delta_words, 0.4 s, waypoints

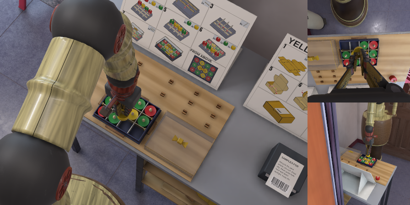R -34 1248 468, 0 100 1, -85 -1 52, 8. Camera 1347, 4 93 37, 100 -5 0

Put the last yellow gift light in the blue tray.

R right 8 down 20 near 20 tipaway 0 close 3
